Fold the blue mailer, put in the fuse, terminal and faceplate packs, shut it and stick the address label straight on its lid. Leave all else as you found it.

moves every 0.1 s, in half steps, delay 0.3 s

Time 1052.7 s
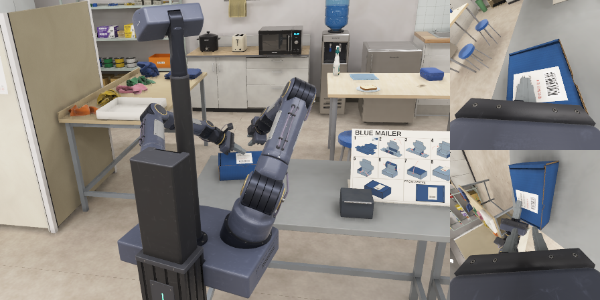C523 R515673687467566567499571429030e549593582 L511702723577561518489539409000e418631661

L499516498
L499512498
L500498494
L500484487
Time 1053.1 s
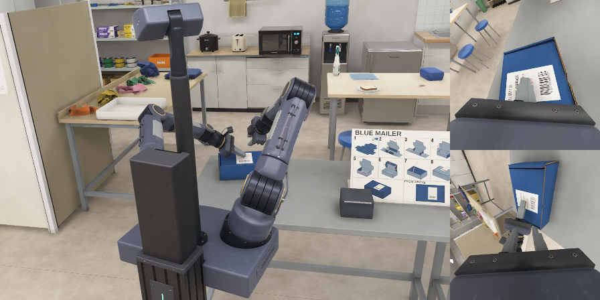C523 R515672687467567567499571429030e549593582 L511705720577561518490540409000e416632661

L499480462
L498484443
L498502449
L500516473
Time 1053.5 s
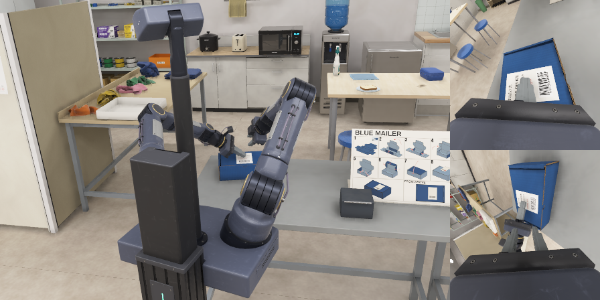C523 R515673688467567567499570429030e549593582 L511704718577561518490539409000e416631661

L501524490
L501522496
L499516498
hold
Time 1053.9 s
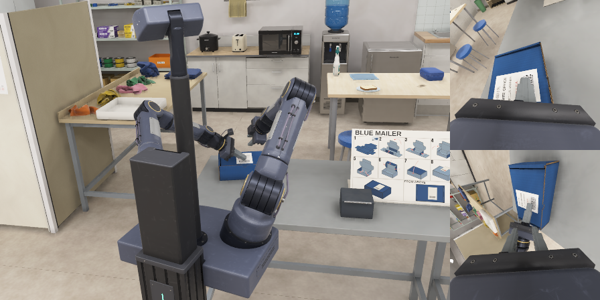C523 R515673687467567567499571429030e549593582 L511705710577561518489539409000e412627659

hold
hold
hold
hold
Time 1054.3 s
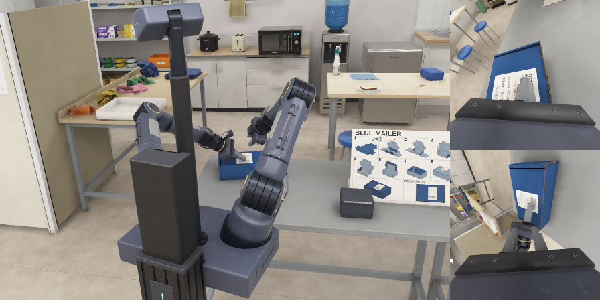C523 R515673687467567567499571429030e549593582 L511705710578560518490540409000e412629660

hold
R500498500
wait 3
R498498499500500500540 L499500498
R498498499500500500540 L497482497499500504540
R501498498500500500540 L483448493499500502540
R501498496502500501540 L462416489500500500540
R499496496502500501540 L434418482502500501540
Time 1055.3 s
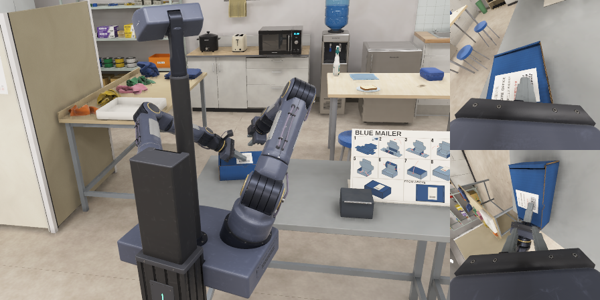C523 R515673687467567567499571429030e549593582 L511705710578560518490540409000e412629660

R499498496500500500540 L416432479500500500540e440440455
R499498498500500500530 L405444476499500502540
R501500498 L409446477500500500540
L442466483500502500540
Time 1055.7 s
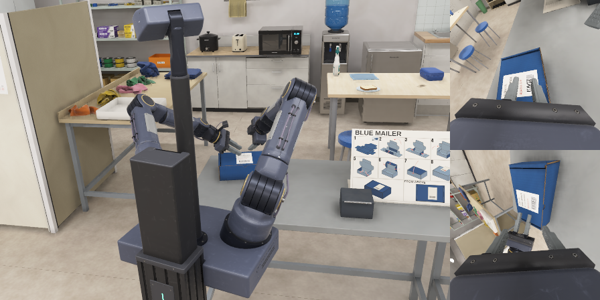C523 R515672688466566567499571429080e549593582 L504692708577561518490540409033e406618654

L477488493500502500533
L501498498
hold
hold
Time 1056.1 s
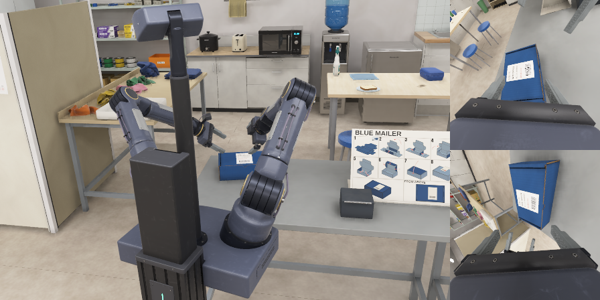C523 R515672687466566567499571429110e549593582 L487683704577561518490540409091e394609644

hold
hold
hold
L503498497
hold
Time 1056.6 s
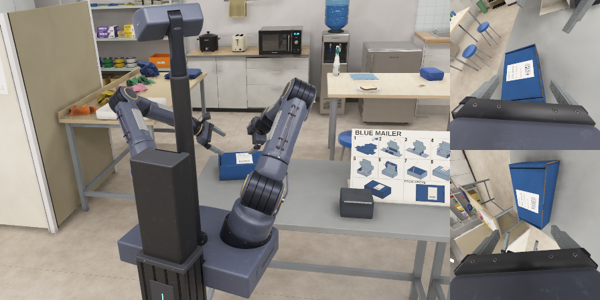C523 R515673688466566567499571429110e549594582 L487683704577562518489540409109e394609644

hold
hold
hold
hold
hold
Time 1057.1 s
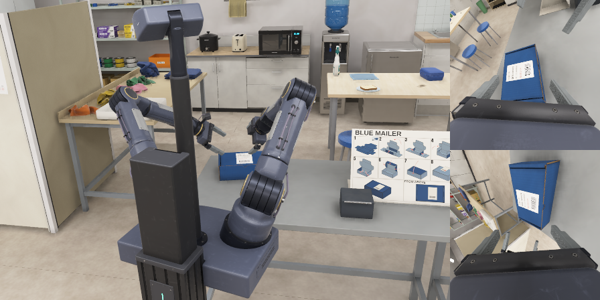C523 R515673688466566567499571429110e549594582 L487683704577562518489540409109e394609644

hold
hold
hold
hold
